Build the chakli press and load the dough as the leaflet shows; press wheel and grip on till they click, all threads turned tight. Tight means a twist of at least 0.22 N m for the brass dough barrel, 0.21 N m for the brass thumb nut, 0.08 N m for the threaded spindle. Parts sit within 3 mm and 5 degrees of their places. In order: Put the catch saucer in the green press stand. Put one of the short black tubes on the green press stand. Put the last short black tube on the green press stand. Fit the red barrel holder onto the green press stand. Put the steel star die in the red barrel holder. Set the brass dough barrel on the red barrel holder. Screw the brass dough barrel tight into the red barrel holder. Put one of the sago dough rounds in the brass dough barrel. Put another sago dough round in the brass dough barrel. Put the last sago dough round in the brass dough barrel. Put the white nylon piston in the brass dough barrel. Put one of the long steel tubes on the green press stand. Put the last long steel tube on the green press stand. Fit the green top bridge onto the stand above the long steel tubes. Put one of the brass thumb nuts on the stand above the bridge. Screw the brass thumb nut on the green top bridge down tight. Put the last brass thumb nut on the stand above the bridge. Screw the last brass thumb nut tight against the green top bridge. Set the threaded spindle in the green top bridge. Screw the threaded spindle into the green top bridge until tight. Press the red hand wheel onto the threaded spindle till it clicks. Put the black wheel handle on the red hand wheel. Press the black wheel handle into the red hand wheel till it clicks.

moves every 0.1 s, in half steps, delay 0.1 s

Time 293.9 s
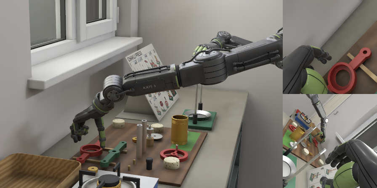C514 R568590741456581461463444426030t515525624i521569626m504569625r488570622l472572609e664580756 L461626599500600500585500448086t515504625i523403626m506403626r490460566l478461559e553559581

L505492503
hold
hold
L506498501
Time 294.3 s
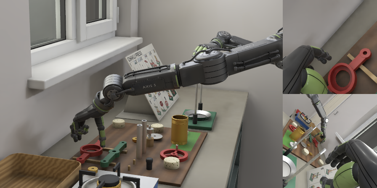C514 R568590741456581461463444426030t515525624i521569626m504569625r488570622l472572609e664580756 L461626600500600500585500448086t515504625i523403626m506403626r490460566l478461559e553559581

L507504505
L507514507
L508522509
L507524507
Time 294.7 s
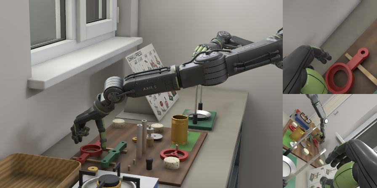C514 R569590741456581461463444426030t515525624i521569626m504569625r488570622l472572609e664580756 L461629600500600500585500448086t515504625i523403626m506403626r490460566l478461559e553560581

L505522503
L504518501
hold
L504498501
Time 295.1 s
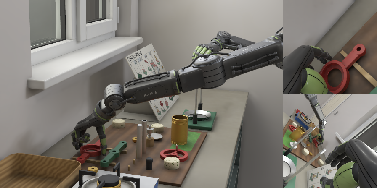C514 R568590741456581461463444426030t515525624i521569626m504569625r488570622l472572609e664580756 L462634601500600500585500448086t515504625i523403626m506403626r490460566l478461559e553563585

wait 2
Lt500496500i500504500m500504500
hold
Lt500496500i500504500m500504500
Lt500496500i500504500m500504500
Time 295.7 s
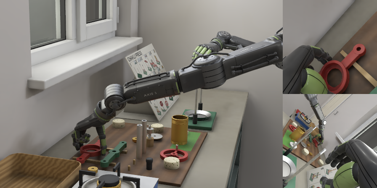C514 R568590741456581461463444426030t515525624i521569626m504569625r488570622l472572609e664580756 L462634601500600500585500448079t515500625i523407626m506406626r490460566l478461559e553563586

Lt499496500i500504500m500505500
Lt499496500i500504500m500505500
Lt500496500i500504500m500505500
Lt500501500i500504500m501500500
Lt500496500i500501500m500502499
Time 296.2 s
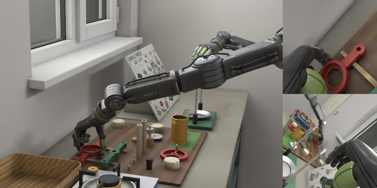C514 R568590741456581461463444426030t515525624i521569626m504569625r488570622l472572609e664580756 L462634601500600500585500448070t515497625i523412626m506411626r490460566l478461559e553563586

Lt501484500i500506500m500507499r500500498l500500499
Lt501472498i499511500m500513498r500500497l501500497
Lt501470497i499514500m500514498
L504492501t501470496i499515499m500516497r500500497
L504480501r500500497l501500498
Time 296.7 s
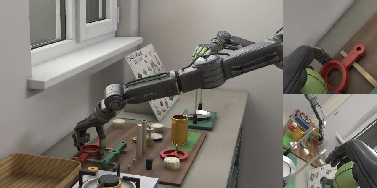C514 R568590741456581461463444426030t515525624i521569626m504569625r488570622l472572609e664580756 L462634601500600500585500448067t515494625i524412626m506412625r490460563l479461556e553563586

L507468505i499515499l500500498e505476466
L520460518498498502500r500500497l500500498
L535460534m500516498l500500498
L551456553r500499497l500499498
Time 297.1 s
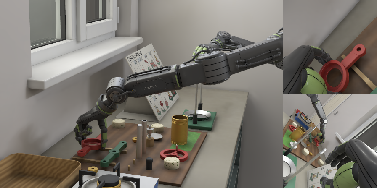C514 R568590741456581461463444426030t515525624i521569626m504569625r488570622l472572609e664580756 L464628604499600499586500448067t515494624i524413625m506412625r491460560l479461554e554558577

L565454569502500500500
L577452580
L583448589t502470496r499499499l500499499
L586446591500498500500
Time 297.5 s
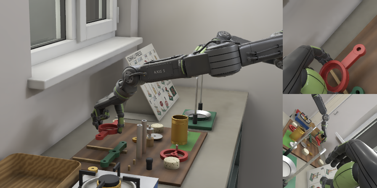C514 R569590741456581461463444426030t515525624i521569626m504569625r488570622l472572609e664580756 L478619618499600500586500448067t515494624i524413625m506412625r491459557l479460552e558550565

L586446591
L586444593502498498500r500499499l500499499
L586444593502498498500e489488516
L586446591e484486524
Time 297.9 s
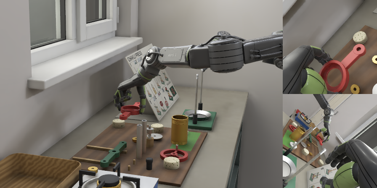C514 R569590741456581461463444426030t515525624i521569626m504569625r488570622l472572609e664580756 L496607638499600500586500450067t515494624i524413625m506412625r490458556l478458551e559546562

L586446591e480488533
L586448591500498500500e475492546
L584444591e471490559
L585446589e471490567
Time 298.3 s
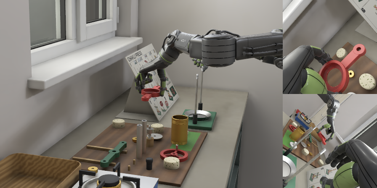C514 R568590741456581461463444426030t515525624i521569626m504569625r488570622l472572609e664580756 L514596657499600500587501451067t515494624i524413625m506412625r490458556l478458551e555544569

L585446589e471486577
L586446591500498498500e471484589
L586446591e477478597
L585446589e483476606
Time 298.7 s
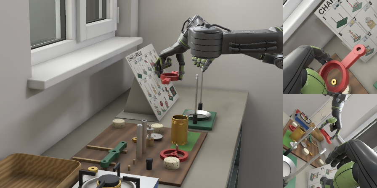C514 R568590741456581461463444426030t515525624i521569626m504569625r488570622l472572609e664580756 L532585677500600500588500452067t515494624i524413625m506412625r490458556l478458551e549541585

Re495500497 L585446589500500500500e492470610
L583448587e501466614
L582456583500498500500
L569476570
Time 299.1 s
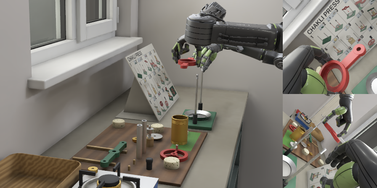C514 R569590741456581461463444426030t515525624i521569626m504569625r488570622l472572609e664581755 L549575696499600499588500452067t515494624i524413625m506412625r490458556l478458551e547535608

L551514553
L531538531
L513542512
L502528500
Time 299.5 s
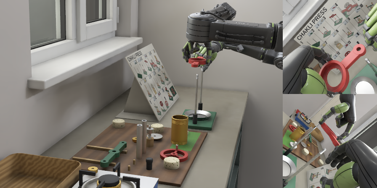C514 R569590741456581461463444426030t515525624i521569626m504569625r488570622l472572609e664580755 L559578707499600499588500453067t515494624i524413625m506412625r490458556l478458551e550535624

hold
L501498496
hold
hold
hold
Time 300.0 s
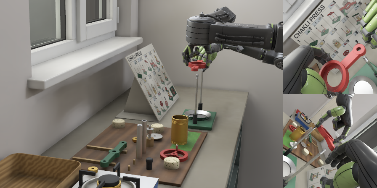C514 R569590741456581461463444426030t515525624i521569626m504569625r488570622l472572609e664580755 L559581706499600500588500453067t515494624i524413625m506412625r490458556l478458551e549537624

hold
L500498498
L499500496
L499500494
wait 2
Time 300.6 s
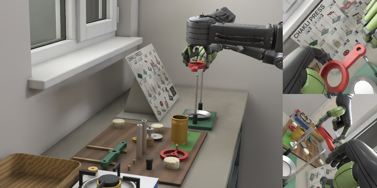C514 R569590741456581461463444426030t515525624i521569626m504569625r488570622l472572609e664580755 L559581706499600500588500453067t515494624i524413625m506412625r490458556l478458551e549537624

hold
L504498497
L507500496
L511500494
L511500494
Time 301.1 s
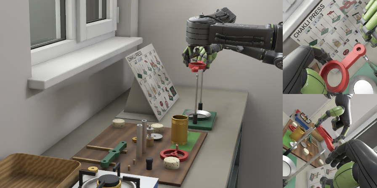C514 R569590741456581461463444426030t515525624i521569626m504569625r488570622l472572609e664580755 L560582706499600500588500453067t515494624i524413625m506412625r490458556l478458551e549537624

L509500494
L511502494502498498500e500494498
L509502496t503470496i498515499r500499500e500498500
L505504497500500500500e500504502
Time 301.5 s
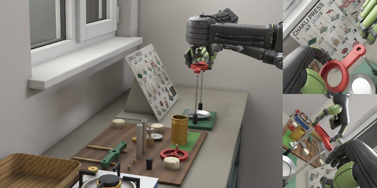C514 R569590741456581461463444426030t515525624i521569626m504569625r488570622l472572609e664580755 L562582705500600500588500453067t515494624i524413625m506412625r490457556l478458551e549537624

L502506498
L500506498
L500506498
L502508498
